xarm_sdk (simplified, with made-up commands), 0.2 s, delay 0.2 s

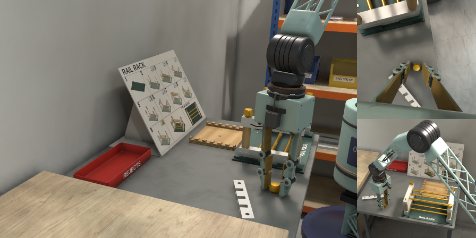R 837 0 827, 0 0 -100, 0 100 0, 42. Base. Camera 1700 452 1316, -69 -65 -32, -69 72 3
arm.set_servo_cartesian([836.7, 0.2, 827.5, -180.0, -0.1, -179.8])
arm.set_gripper_position(203)
base.move(0.0, 0.0, 0.0)

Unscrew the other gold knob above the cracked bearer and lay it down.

arm.set_servo_cartesian([836.4, -0.2, 844.8, -180.0, -0.1, -180.5])
base.move(0.0, 0.2, 0.0)
